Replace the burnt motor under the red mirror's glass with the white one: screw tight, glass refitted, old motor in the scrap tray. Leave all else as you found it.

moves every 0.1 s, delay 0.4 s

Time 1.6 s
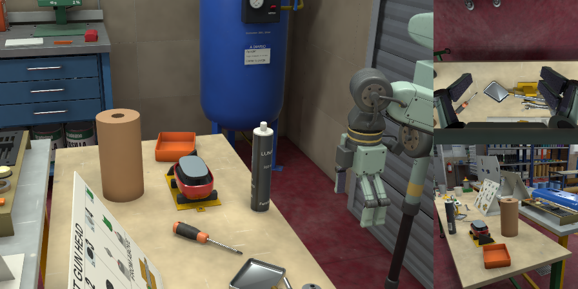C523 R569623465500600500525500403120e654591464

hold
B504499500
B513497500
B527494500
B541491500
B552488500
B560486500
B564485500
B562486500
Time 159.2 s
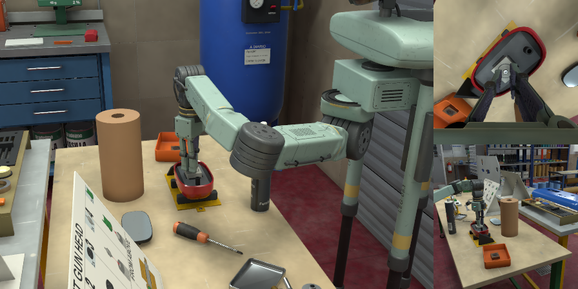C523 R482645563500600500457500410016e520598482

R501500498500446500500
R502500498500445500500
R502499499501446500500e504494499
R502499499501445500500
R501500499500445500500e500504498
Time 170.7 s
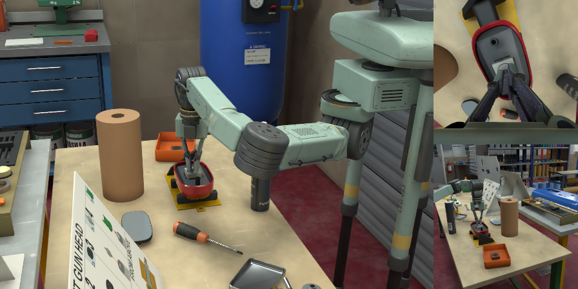C523 R483646561500600500600500491007e522598481

R499500502500548500500e501492501
R499500502500548500500
R500500502500548500500
R500500502500549500500e499499501
R500500502500546500500e500493501
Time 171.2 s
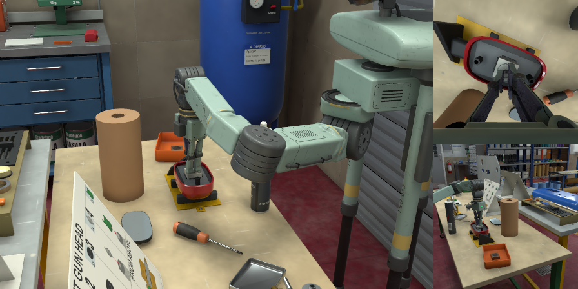C523 R482646562500600500551500414007e521600482

R500500501500535500500
R500500501500525500500
R500500500500518500500
R500500500500516500500
R500500500500515500500
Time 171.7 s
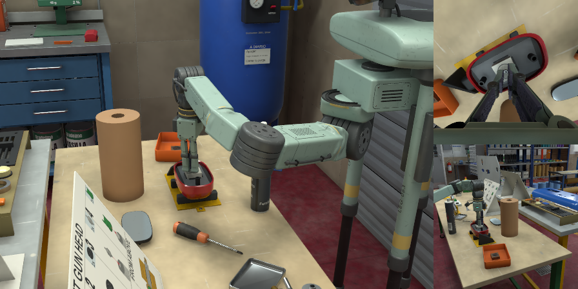C523 R482646563500600500471500404007e520598482

R500500500500515500500
R500500500500510500500
hold
hold
R500499499500492500510
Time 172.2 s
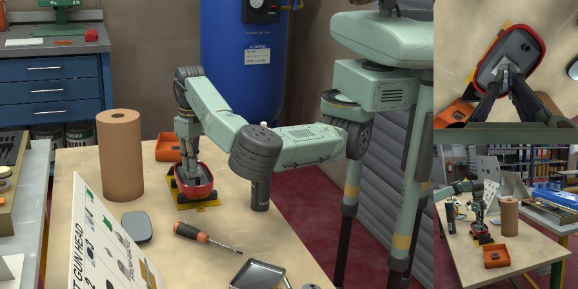C523 R482646563500600500439500421007e519601483

R500498499500485500508
R500498498500476500500
R500500499500468500500
R500500498500458500500
R500500498500451500500
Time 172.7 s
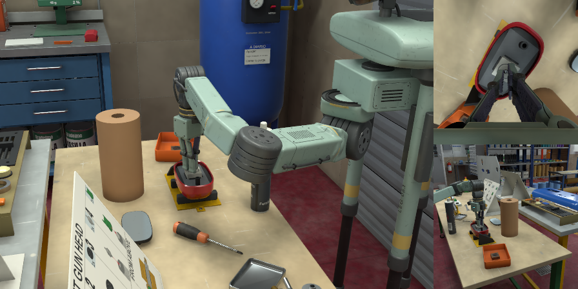C523 R482646563500600500434500424008e519601483

R500500498500447500500
R500500498500447500500
R500500498500446500500e509479500
R501500498500445500500
R502500498500445500500
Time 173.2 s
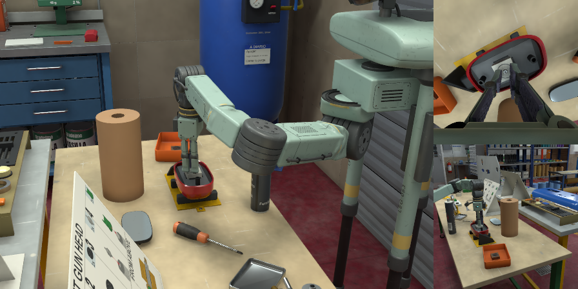C523 R482645563500600500482500402015e521596482

R502499499500446500500e503495499
R502500499500446500500
R502500500500445500500e501503497
R502500500500445500500e501501498
R502500501500445500500e501500499
